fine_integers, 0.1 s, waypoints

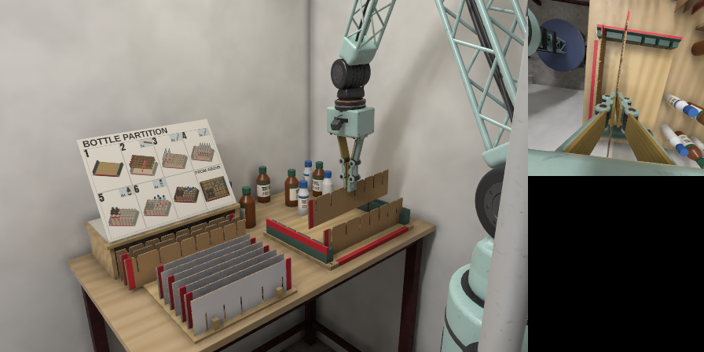R 599 -197 185, 0 -3 -100, 100 0 0, 1. Camera -198 757 620, 75 -58 -31, -62 -78 -4
59872,-19656,18509,22075,22069,-399,149

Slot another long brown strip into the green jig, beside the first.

59922,-19546,17046,22035,21994,-460,0
